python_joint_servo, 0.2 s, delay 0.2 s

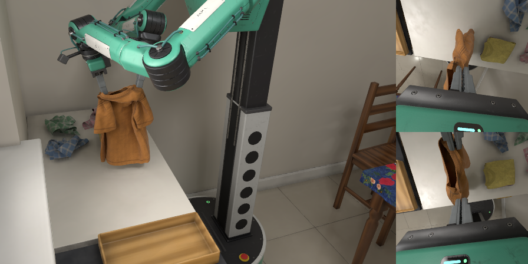R joints 44 5 -79 115 35 -112 91, 372 81 1134, 21 -1 -98, 1 -100 1, 2. L joints 58 27 -77 100 74 -98 70, 491 76 1119, -22 1 -98, 0 -100 -1, 3. Torso joints 943. Base. Camera 680 1265 1633, -36 -79 -49, -92 38 7
right.servo_j([0.765, 0.093, -1.383, 2.007, 0.603, -1.962, 1.596])
right.gripper.move(0.002)
left.servo_j([1.018, 0.467, -1.337, 1.745, 1.287, -1.704, 1.222])
left.gripper.move(0.003)
torso.move(0.943)
base.move(0.000, 0.000, 0.000)

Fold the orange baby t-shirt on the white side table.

right.servo_j([0.766, 0.079, -1.386, 1.994, 0.602, -1.966, 1.598])
left.servo_j([1.015, 0.483, -1.334, 1.758, 1.283, -1.696, 1.217])
left.gripper.move(0.002)
base.move(0.000, 0.030, -0.001)
